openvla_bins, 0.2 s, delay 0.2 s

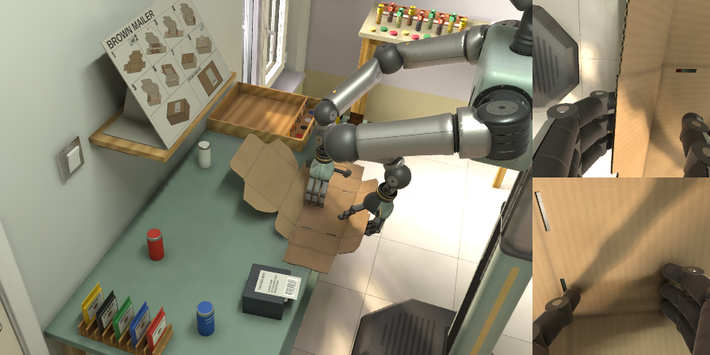R 181 53 1851, -5 78 62, -34 58 -75, 84, tips 0 -53 145, 23 50 146, 0 50 146, -23 51 147. L 307 155 1718, -31 68 66, -89 -45 5, 59, tips 0 75 146, 23 -2 142, 0 -1 142, -23 -1 142. Base. Camera 2023, 4 -77 -63

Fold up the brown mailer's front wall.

128 128 128 128 128 128 179 128 128 128 128 128 128 128 128 128 128 128 128 106 119 131 125 133 122 81 128 128 128 128 131 126 128 130 126 128 130 127 128 128 128
